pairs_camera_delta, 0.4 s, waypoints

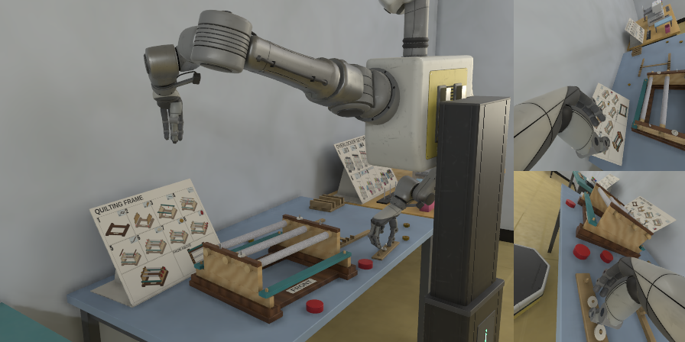R 480 274 1894, 3 97 22, -97 8 -25, 29, tips 15 28 134, 26 73 136, 7 73 135, -11 43 71. L -224 -95 1390, 3 97 22, 9 22 -97, 28, tips 15 -28 134, 25 -73 135, 7 -73 135, -11 -73 131. Base. Camera 739, -3 -97 -22

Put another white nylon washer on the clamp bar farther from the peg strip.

R: position x=+0 y=+13 z=+2 rotation rx=+0.0 ry=+0.0 rz=+0.1 grip=+1 thumb thumb_x=+0 thumb_y=+0 thumb_z=+0 middle middle_x=+0 middle_y=+1 middle_z=+0 ring ring_x=+0 ring_y=+0 ring_z=-1 | L: position x=-1 y=+0 z=+0 rotation rx=-0.1 ry=+0.4 rz=+0.1 thumb thumb_x=+0 thumb_y=+1 thumb_z=+1 index index_x=+0 index_y=+0 index_z=+0 middle middle_x=+0 middle_y=+0 middle_z=+0 ring ring_x=+0 ring_y=+0 ring_z=+0 | base forward=+0 left=+1 turn_left=+0.0
